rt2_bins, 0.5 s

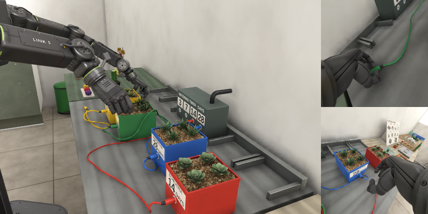R 643 -135 1010, 21 29 -93, 82 -58 0, 11, tips 14 23 90, 15 56 91, 5 36 62, -8 34 55, -18 33 50. L 558 462 825, 2 -21 -98, -99 -10 0, 2, tips 15 -28 90, 16 -48 92, 5 -38 53, -9 -36 47, -18 -35 43. Base. Camera 837 -772 1300, -13 91 -38, 99 14 1

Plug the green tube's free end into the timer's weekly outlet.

0 128 128 128 128 128 128 220 128 128 128 128 128 128 128 128 128 128 128 128 128 128 128 126 127 126 128 128 126 254 128 128 128 128 128 128 128 128 128 128 128 128 128 128 128 128 128 128
